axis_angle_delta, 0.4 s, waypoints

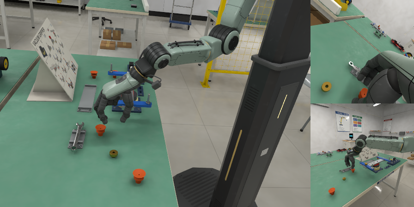R 70 614 912, 2 2 -100, 41 91 3, 42, tips 20 25 148, 31 87 150, 8 86 150, -13 48 79. Base. Camera -645 1004 1432, 69 -54 -48, -56 -82 11

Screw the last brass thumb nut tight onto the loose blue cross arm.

position: -2.3 2.7 -2.5; rotation: 0.02 0.02 1.00 26.5; gripper: 4.2; thumb: 0.0 0.0 0.0; index: 0.0 0.1 0.0; middle: 0.0 0.1 0.0; ring: 0.0 0.0 -0.1
base: -0.2 0.0 0.0
